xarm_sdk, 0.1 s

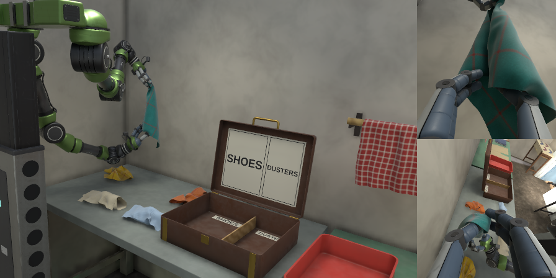R 623 11 1360, -9 -75 -66, -93 -18 33, 0, tips 0 -3 146, 12 6 148, -12 5 147. L 622 24 1118, 75 -8 65, -11 -99 0, 14, tips 0 16 145, 12 -15 147, -12 -15 147. Base. Camera -783 -1378 1532, 80 56 -23, 58 -81 5
right.set_servo_cartesian([623.5, 10.6, 1360.2, 153.3, -42.7, -60.5])
right.set_gripper_position(0)
right.move_thumb(0.0, -2.7, 145.7)
right.move_index(11.5, 6.5, 148.0)
right.move_middle(-11.5, 4.7, 146.6)
left.set_servo_cartesian([621.9, 24.2, 1117.7, 0.0, -49.3, 173.8])
left.set_gripper_position(97)
left.move_thumb(0.0, 16.2, 145.4)
left.move_index(11.5, -15.2, 146.8)
left.move_middle(-11.5, -15.2, 146.7)
base.move(0.0, 0.0, 0.0)

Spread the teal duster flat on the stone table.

right.move_thumb(0.0, 12.0, 138.1)
right.move_index(11.5, -6.3, 142.2)
right.move_middle(-11.5, -5.4, 142.1)
left.set_servo_cartesian([622.0, 24.1, 1117.7, 0.0, -49.3, 173.8])
left.set_gripper_position(38)
left.move_thumb(0.0, 11.4, 145.4)
left.move_index(11.5, -9.2, 146.9)
left.move_middle(-11.5, -10.2, 146.7)
base.move(-0.1, 0.0, 0.0)
